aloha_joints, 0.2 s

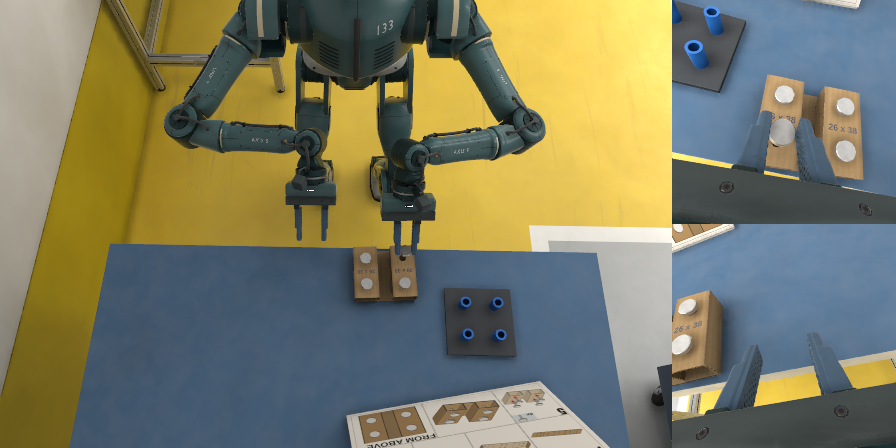R joints 74 35 -78 118 26 -88 -102, 541 -98 64, 82 0 -58, 0 -100 -1, 45. L joints 76 31 -67 105 39 -90 -115, 584 110 98, 72 1 -69, 2 -100 0, 24. Torso joints 298. Base. Camera 956 -18 1162, -37 -2 -93, -2 100 -2
[1.323, 0.534, -1.172, 1.832, 0.673, -1.567, -2.015, 0.22, 1.290, 0.605, -1.361, 2.061, 0.446, -1.531, -1.773, 0.41, 0.298, 0.000, 0.000, 0.000]

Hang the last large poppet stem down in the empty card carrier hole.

[1.312, 0.535, -1.179, 1.832, 0.661, -1.557, -2.010, 0.12, 1.290, 0.605, -1.361, 2.061, 0.446, -1.532, -1.773, 0.41, 0.298, 0.000, 0.000, 0.000]
